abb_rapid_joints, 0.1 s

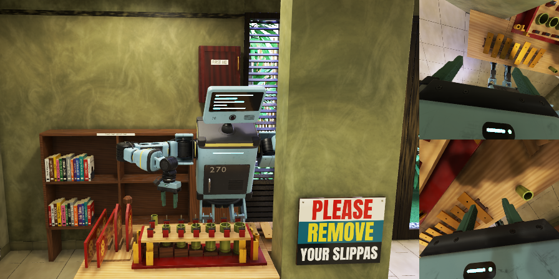R joints 125 72 -101 129 -91 85 -93, 386 -321 914, 0 0 -100, -50 -87 0, 56. L joints 157 47 -91 95 122 -115 55, 430 266 1233, 0 0 -100, 0 -100 0, 110. Torso joints 403. Base. Camera 2142 -248 1538, -98 7 -17, 7 100 1
T_ROB_R: MoveAbsJ [124.7,72.5,-101.0,129.3,-90.6,85.4,-93.4], vmax, fine, tool0;
T_ROB_R: g_MoveTo 55.8;
T_ROB_L: MoveAbsJ [157.5,46.8,-90.6,94.7,122.3,-115.2,55.3], vmax, fine, tool0;
T_ROB_L: g_MoveTo 110.0;
Set_torso [402.5];
Set_base [0.0,0.0,0.0];

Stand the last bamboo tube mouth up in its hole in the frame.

T_ROB_R: MoveAbsJ [123.1,82.8,-101.4,134.7,-93.1,85.7,-98.0], vmax, fine, tool0;
Set_base [-0.2,0.0,0.0];
